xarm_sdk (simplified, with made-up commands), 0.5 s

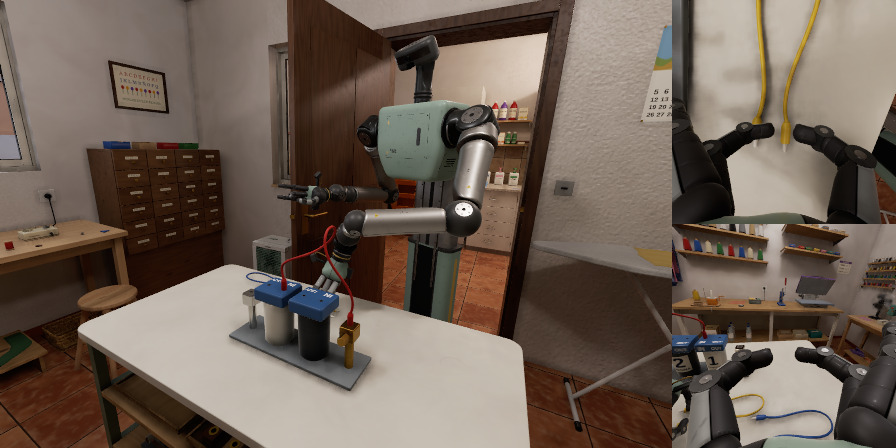R 479 -220 332, 99 17 1, 17 -97 16, 22, tips 0 -21 129, 23 102 129, 0 19 130, -23 103 129. L 511 31 39, 23 -17 -96, -87 -49 -12, 19, tips 0 19 129, 23 -103 129, 0 -18 131, -23 -103 129. Base. Camera 1045 752 521, -60 -76 -25, -79 62 2
right.set_servo_cartesian([478.7, -220.3, 331.9, 87.4, -80.5, 102.4])
right.set_gripper_position(151)
right.move_thumb(0.0, -21.0, 129.2)
right.move_index(23.0, 102.3, 128.8)
right.move_middle(0.0, 19.1, 130.5)
right.move_ring(-23.0, 102.7, 129.0)
left.set_servo_cartesian([511.3, 31.4, 39.1, -172.7, -15.1, -62.6])
left.set_gripper_position(127)
left.move_thumb(0.0, 18.9, 129.1)
left.move_index(23.0, -103.0, 128.8)
left.move_middle(0.0, -17.7, 130.9)
left.move_ring(-23.0, -102.9, 128.8)
base.move(0.0, 0.0, 0.0)

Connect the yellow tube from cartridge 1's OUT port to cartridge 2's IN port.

right.set_servo_cartesian([478.6, -220.2, 332.0, 87.3, -80.5, 102.4])
right.set_gripper_position(152)
right.move_thumb(0.0, -21.1, 129.1)
right.move_index(23.0, 101.8, 129.5)
right.move_middle(0.0, 19.7, 130.5)
right.move_ring(-23.0, 103.0, 128.7)
left.set_servo_cartesian([511.9, 33.4, 8.4, -172.7, -15.1, -62.6])
left.move_thumb(0.0, 19.0, 128.6)
left.move_index(23.0, -102.9, 128.8)
left.move_middle(0.0, -17.9, 131.1)
left.move_ring(-23.0, -102.6, 128.7)
base.move(0.0, -0.1, 0.0)
